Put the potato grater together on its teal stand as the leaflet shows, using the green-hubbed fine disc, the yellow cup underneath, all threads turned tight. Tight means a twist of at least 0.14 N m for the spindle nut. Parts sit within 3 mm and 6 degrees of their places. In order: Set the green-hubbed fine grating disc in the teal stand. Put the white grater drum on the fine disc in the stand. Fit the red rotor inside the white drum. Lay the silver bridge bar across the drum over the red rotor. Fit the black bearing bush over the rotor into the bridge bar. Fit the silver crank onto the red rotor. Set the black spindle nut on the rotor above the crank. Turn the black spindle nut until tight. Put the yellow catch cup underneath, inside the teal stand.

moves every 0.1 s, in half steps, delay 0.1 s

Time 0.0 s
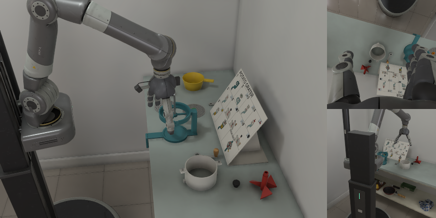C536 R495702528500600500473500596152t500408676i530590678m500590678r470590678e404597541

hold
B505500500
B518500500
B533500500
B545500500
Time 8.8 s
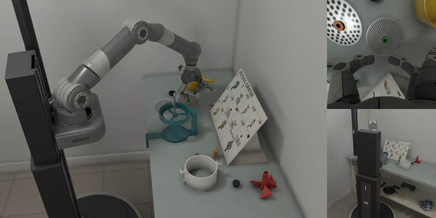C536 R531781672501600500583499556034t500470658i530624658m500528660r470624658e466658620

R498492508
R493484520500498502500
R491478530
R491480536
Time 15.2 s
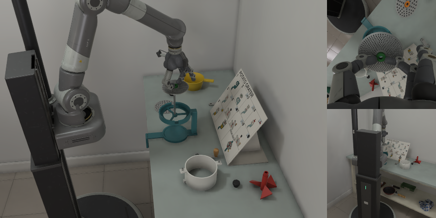C536 R507725610500600500565500576019t500476658i530599674m500519660r470599674e432604573

R498514496i500496502r500496502
R500508500
hold
hold
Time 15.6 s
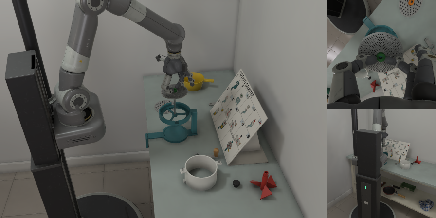C536 R507728609500600500565500576019t500476658i530595676m500519660r470595676e433604573

R500500498
R502504498
R502510498
R500514498
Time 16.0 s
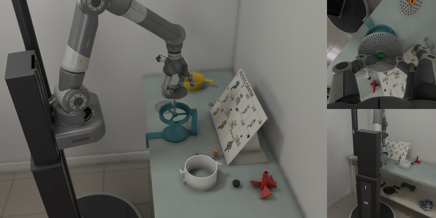C536 R508729609500600500565500576019t500476658i530595676m500519660r470595676e434605573

R498518500
R500524500500500498500
R500532500
R500540500496500496500
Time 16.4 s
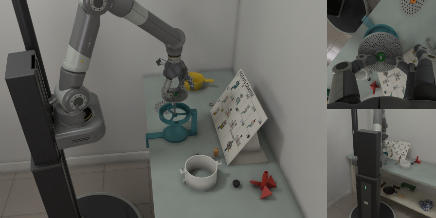C536 R507735609500600500565500576019t500476658i530595676m500519660r470595676e436606575

R498542500490500488500
R498540502485500480500
R496538502479500475500e483508547
R496536504477500475500e478512557
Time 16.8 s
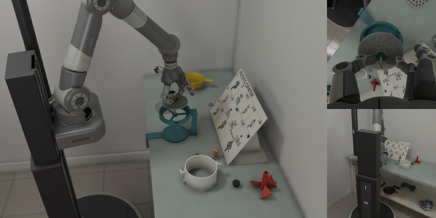C536 R507744608513598489565500576019t500476658i530595676m500519660r470595676e436608582

R496534504479500473500e478514561
R498534502479498473500
R498536502483498479500
R498538502486500486500
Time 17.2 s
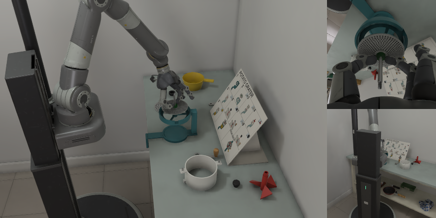C536 R507752609530592474565500576019t500476658i530595676m500519660r470595676e432612596

R500538500492500492500
R500536500
R500526498
R500514498
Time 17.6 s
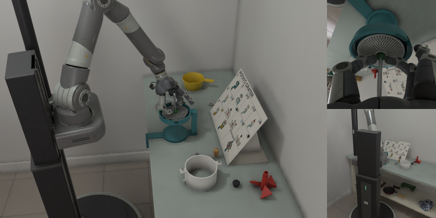C536 R507760609533590471565501576019t500476658i530595676m500519660r470595676e433617604

R500506500
hold
R500502500
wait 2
Rt500505498m500492497
R500500498t500500499m500499500
Rt500498500m500501500
Rt500497500m500503500
R500500500t500496500m500505500
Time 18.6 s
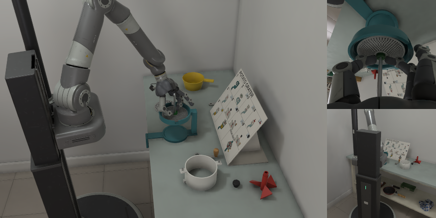C536 R507760609533590471565500576021t500475658i530595676m500519660r470595676e433617605

Rt500493500i500508496m500509500r500508496
Rt500496500i500517491m500507500r500517491
Ri500523486r500523486
Ri500516489r500516489
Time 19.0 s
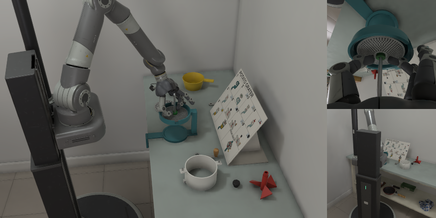C536 R507761609533590471565500576034t500470658i530610668m500527660r470610668e433617605

R500498500t500498500i500512491m500502500r500512491
R500486500t500492503i500508493m500510505r500508493
R500470500t500488510i500506495m500518517r500506495
R500448498t500475517m500520515
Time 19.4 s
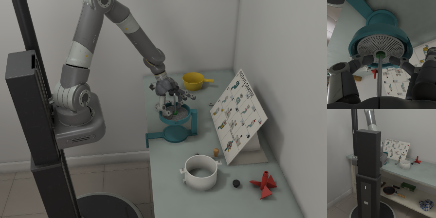C536 R507757609533590471565500576049t500464661i530622659m500537667r470622659e432615603

R502432496t500472514i500502498m500522510r500502498
R510436488t500470508m500527503
R521450477500500500500t500472503m500530502
R541470453500498500500t500472500m500528501
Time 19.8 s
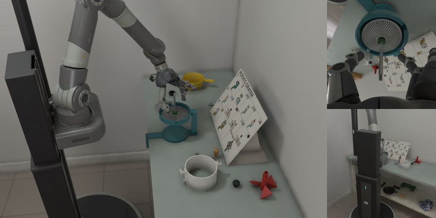C536 R509744606533590472564500576116t500430677i530624657m500569678r470624657e428609592

R556486430502494502500t500480500m500522500
R557498414506486508500e529494461
R549504409510480512500e529496459
R537508417510478512500t500496499e529498459
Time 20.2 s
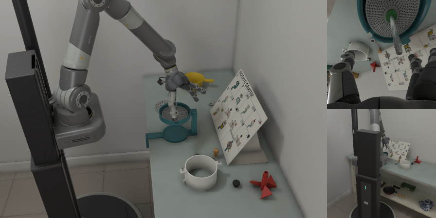C536 R521743589531593479557500582152t500410677i530624657m500591678r470624657e434607584

R526512427510476514500e531500459
R522514433510474514500e533502459
R518514435508474514500e537506459
R516516434506474516500e541508463
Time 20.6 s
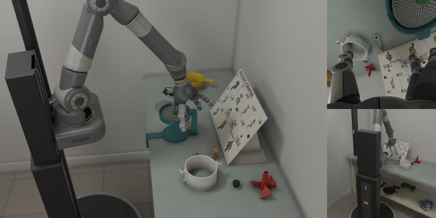C536 R526746573523597490540500592152t500407676i530624657m500591678r470624657e441608575

R514518432505472518500e545514463
R516522430505468518500e549518455
R514524424505466518500e554522450
R515526416503464518500
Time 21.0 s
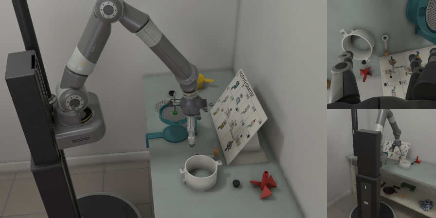C536 R529751558511599498517500599152t500407676i530624657m500591678r470624657e453612565

R515532412501460518500
R513534412502458512500
R510534418500460506500
R508534434500468502500
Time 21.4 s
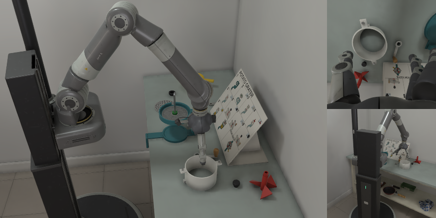C536 R532758538501600501486500599152t500407676i530624657m500591678r470624657e464619553

R505536454500478500500
R503530474498488500500
R502520488
R500512498
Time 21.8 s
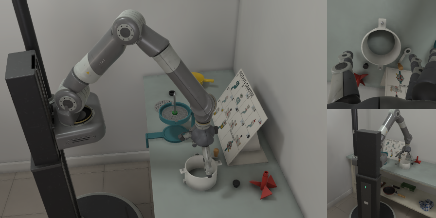C536 R533765532500600500475500597152t500407676i530624657m500591678r470624657e468623548

R500506500500500500500
hold
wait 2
Ri500499501r500499501
Ri500492507r500492507
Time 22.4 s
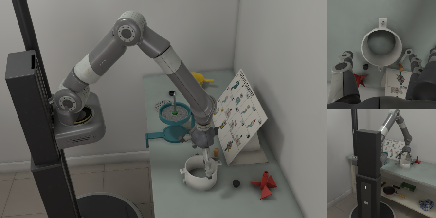C536 R533765531500600500475500597152t500407676i530624657m500591678r470624657e469623548

Ri500480515r500480515
Ri500471518r500471518
Ri500473515r500473515
hold
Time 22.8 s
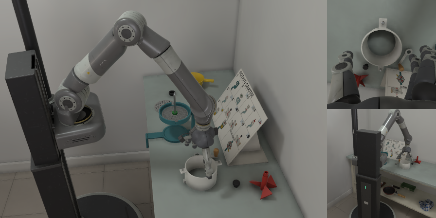C536 R533765531500600500475500597152t500407676i530598675m500591678r470598675e469623548

hold
hold
hold
R500508502
R500520502
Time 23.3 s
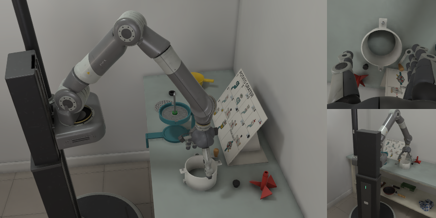C536 R533766532500600500475500597152t500407676i530591678m500591678r470591678e469623548

R500534502
R500544502
R500544500
R500536500
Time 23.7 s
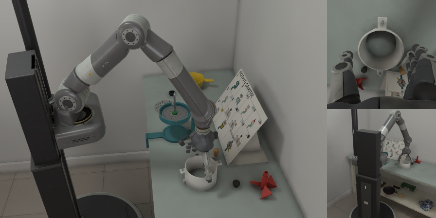C536 R533774532500600500475500597152t500407676i530591678m500591678r470591678e474628547

R498524500
R498516500
hold
R500504500
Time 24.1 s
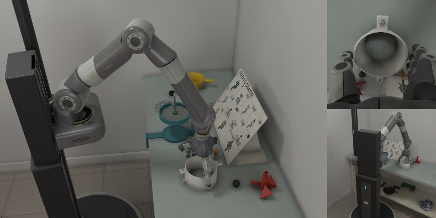C536 R533779532500600500475500597152t500407676i530591678m500591678r470591678e476630547

hold
hold
hold
Rt500509500i500491500m500492500r500491500
Rt500512500i500488500m500488500r500488500
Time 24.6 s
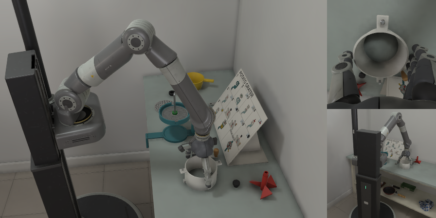C536 R533779532500600500475500597152t500409676i530588678m500589679r470588678e476631546

Rt500511500i500489500m500489500r500489500
Rt500509499i500489499m500490499r500489499
Rt500498500i500501500m500501500r500501500
Rt500503502i500500501m500498501r500500501
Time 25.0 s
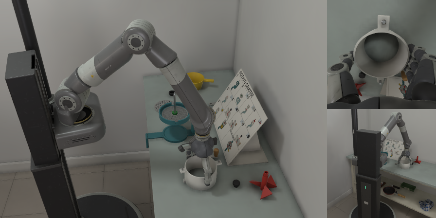C536 R533779532500600500475500597138t500418676i530575678m500579678r470574678e476631546

Rt500510504i500499502m500494503r500499502
Rt500517504i500491502m500490502r500491502
Ri500492501m500489502r500492501
Rt500513502i500493500m500487502
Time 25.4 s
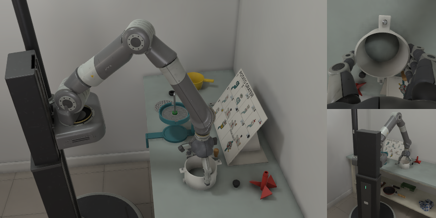C536 R533779532500600500475500597136t500421678i530574679m500580678r470574679e476630547

hold
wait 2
R500488500
R500476500e488486512
R498456506500504500500
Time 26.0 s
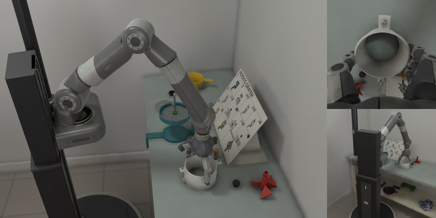C536 R533777532500600500475500597136t500421677i530574679m500580678r470574679e474629548

R495436518500510500500
R489422534500518500500
R483416547500528500500
R480414557500534500500
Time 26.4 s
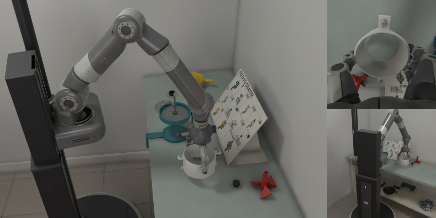C536 R531761539501600500489500599136t500421677i530574679m500580678r470574679e464619554

R480416559500536502500
R480418559500536502500
R480420561500536502500
R480420563500538502500
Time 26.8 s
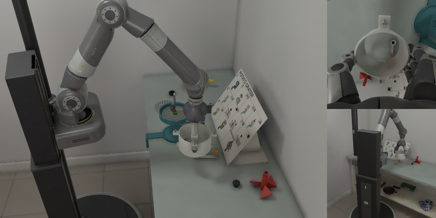C536 R526742552501600500517500599136t500421677i530574679m500580678r470574679e450610562

R478422563500538502500
R478424565500538502500
R478426565500538502500
R478428567500540502500
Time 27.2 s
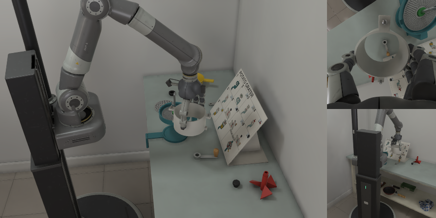C536 R521725567501600500546500589136t500421677i530574679m500580678r470574679e436604565

R478432569500542500500
R478436571500542500500
R474442573502544502500
R474456577502546502500
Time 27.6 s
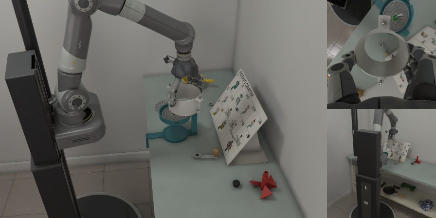C536 R515711583500600500573500569136t500421677i530574679m500580678r470574679e427601565

R474472579500550500500
R472500577500552500500t500512502i500493501
R474526571502550500500
R480550557502544502500
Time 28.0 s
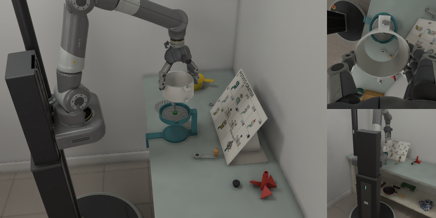C536 R509710600500600499594500535136t500421677i530574679m500580678r470574679e425601568

R487562546500538502500
R489564534500530500500
R491558522502522498500
R496552510502514498500e515510526
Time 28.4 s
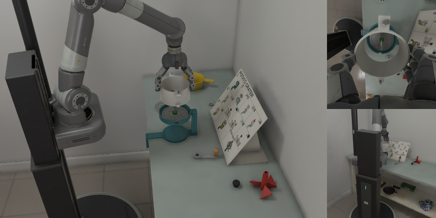C536 R507724608500600499599500512136t500420677i530574679m500580678r470574679e430604574

R498552504
R500552502500502500500
R500548498
R500534498
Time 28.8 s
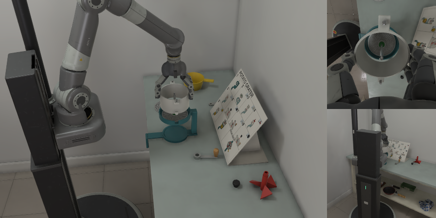C536 R507736609500600499600501508136t500420677i530574679m500580678r470574679e434606580

R500520500
R498510500
hold
hold
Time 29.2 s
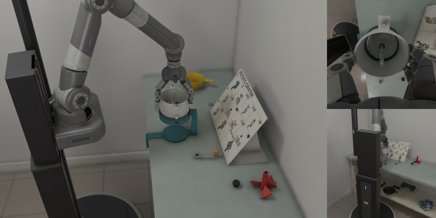C536 R506739608500600499600500508136t500420677i530574679m500580678r470574679e436607581

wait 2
R502502498
R502506498
R502510500502502500500
R500514500
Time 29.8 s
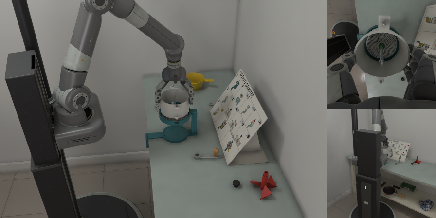C536 R507740608500600500600500508136t500420677i530574679m500580678r470574679e436607581

R498520500500500500500
R498522500
R500518500
R500514500
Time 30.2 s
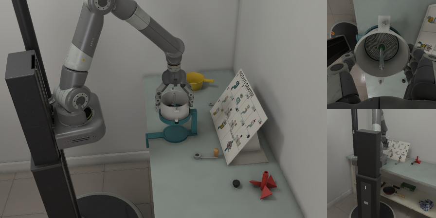C536 R507744608500600500600500508136t500420677i530574679m500579678r470573679e439609583

hold
R500502500
hold
hold
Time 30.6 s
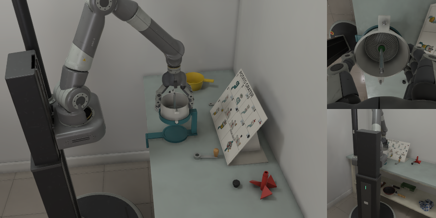C536 R507746608500600500600500508136t500420677i530574679m500579678r470573679e439609583

hold
Rt500510502i500497501m500490502r500499500
Rt500504502i500512499m500495502r500510498
Rt500499502i500523495m500502502r500526495
Rt500488500i500540485m500508501r500546481
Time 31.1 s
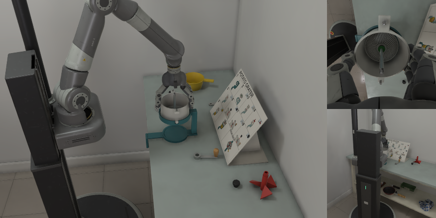C536 R507746608500600500600500508139t500419677i530584678m500581679r470584678e439609583

Rt500491500i500539480m500505501r500534485
Ri500527484m500507499r500521487
Rt500496499i500514490r500512491
hold
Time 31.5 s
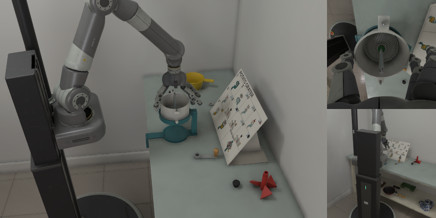C536 R507746608500600500600500508152t500410677i530623659m500589679r470620661e439609583

hold
R500462500t500508500m500492500
R500426498t500512500m500489500
R502424494500498500500m500490499
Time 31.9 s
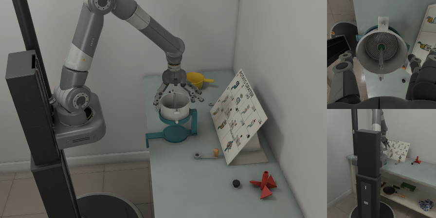C536 R507738608500600500600500508145t500415677i530625657m500582679r470625657e435607580

R508444490500492500500t500508499m500490499
R525466475500480500500t500507499m500490499
R537484453498468502500t500507499m500489500
R550498435498458500500t500507499m500488500
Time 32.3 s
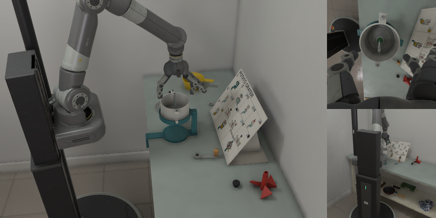C536 R512729602500600500597500523123t500424676i530625657m500570678r470625657e434605575

R556510428498450500500t500507500m500488500
R558514426498448500500t500507500m500488500
R558516426498448498500t500508500m500488500
R558518426496450496500t500509500m500488500
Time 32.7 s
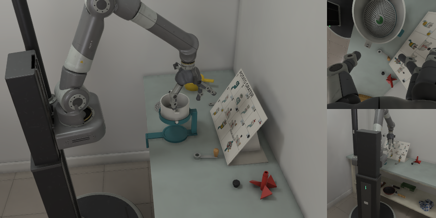C536 R525732586501600499581500559101t500431676i530625657m500556678r470625657e443608572

R558518426496450496500t500509500m500488496
R558518428496450496500t500510500m500488490
R558520428496450494500t500510500m500487484
R558520428496450492500t500510500m500488486
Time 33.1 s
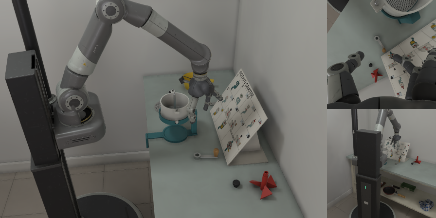C536 R538736569504600497552500585074t500441676i530625657m500539669r470625657e453612567

R558520426496450492500t500509500m500490492
R558520426498450492500t500511494m500497497
R560522426498450492500t500512489m500496499
R560522428498452492500t500512485
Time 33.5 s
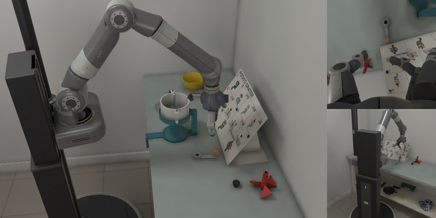C536 R551741553511599498516500599053t500455672i530625657m500531660r470625657e462617558

R560522428500452492500t500513486
R562522428500452492500t500510491m500499500
R564524428502454492500t500504500m500496498r500499501e540542441
R566526428502456492500t500503503i500497503m500486494r500496503
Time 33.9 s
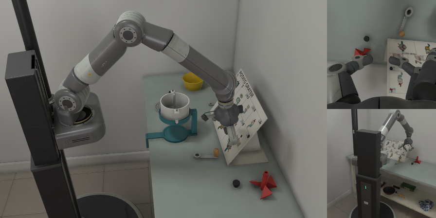C536 R566746537515599504479500598037t500468658i530625657m500528660r470625657e471626545

R570528430502458492500t500497501i500500499m500501500r500500499
R576530432502460494500t500499498i500500499m500504502r500501499
R580532438502466496500t500502497i500502498
R577532452500478496500
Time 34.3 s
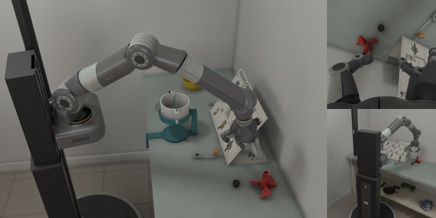C536 R582753522516598510450499587037t500467659i530624657m500527660r470625657e483644531

R571530464500486496500
R563530476t500501500
R555534484
R538532491498500498500
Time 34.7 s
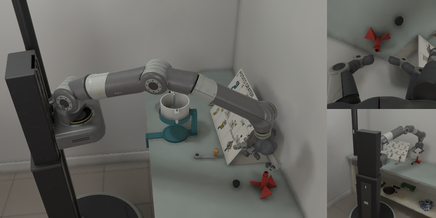C536 R596760516516598512445499583036t500469658i530625657m500528660r470625657e492666528

R518524497
R504512500
R500504500
hold
